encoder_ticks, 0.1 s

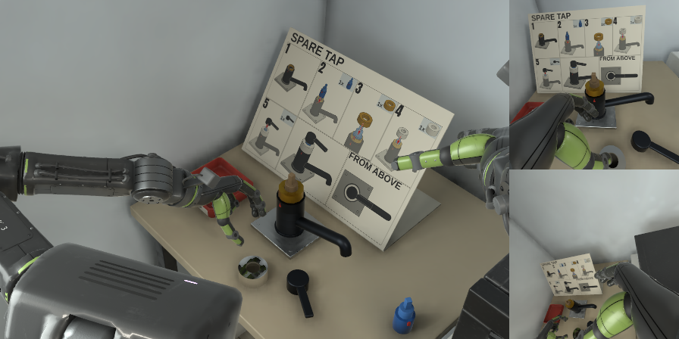R joints 104 13 -40 82 -98 91 -86, 455 64 492, -17 82 -55, 97 5 -22, 96, tips 15 -12 123, 21 106 124, 4 106 125, -13 107 122, -28 104 102. L joints 57 109 -67 131 65 -32 81, 392 386 110, 28 -45 -85, -86 -50 -2, 61, tips 16 -9 124, 24 -84 125, 6 -85 125, -10 -40 66, -21 -39 60. Torso joints 322. Base. Camera -17 -296 983, 39 62 -68, 84 -54 -1
3235,2196,1591,2976,934,3078,1066,96,15,-12,123,21,106,124,4,106,125,-13,107,122,-28,104,102,2696,3292,1280,3535,2791,1679,2972,61,16,-9,124,24,-84,125,6,-85,125,-10,-40,66,-21,-39,60,322,0,0,2048

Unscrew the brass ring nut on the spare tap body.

3236,2195,1591,2975,934,3078,1065,96,15,-12,123,21,106,124,4,106,125,-13,107,122,-28,104,102,2696,3194,1475,3495,2877,1395,2890,60,16,-9,124,24,-84,125,6,-85,125,-10,-40,66,-22,-39,59,322,0,0,2048
